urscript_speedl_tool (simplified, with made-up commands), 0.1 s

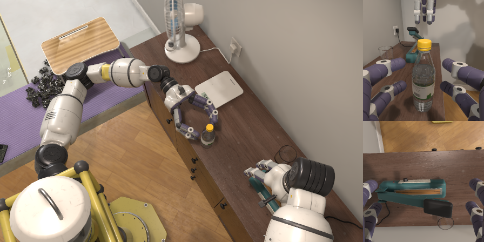R 319 1028 138, 0 100 0, -50 0 87, 202, tips 29 -117 235, 29 116 235, -29 116 235, -29 -116 235. L 80 1138 456, 62 17 -76, -77 0 -63, 82, tips 29 54 234, 29 -53 234, -29 -54 234, -29 54 234. Camera 1280, -2 92 40, 100 2 0

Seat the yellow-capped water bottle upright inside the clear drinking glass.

right: speedl(in_tool([-0.001, 0.000, 0.000, 0.00, 0.00, 0.00]), a=5)
right: rq_move(0)
right: set_thumb([0.000, 0.000, 0.000])
right: set_index([0.000, 0.000, 0.000])
right: set_middle([0.000, 0.000, 0.000])
right: set_ring([0.000, 0.000, 0.000])
left: speedl(in_tool([-0.004, 0.003, 0.063, 0.00, 0.00, 0.00]), a=5)
left: rq_move(164)
left: set_thumb([0.000, 0.000, 0.000])
left: set_index([0.000, 0.000, 0.000])
left: set_middle([0.000, 0.000, 0.000])
left: set_ring([0.000, 0.000, 0.000])
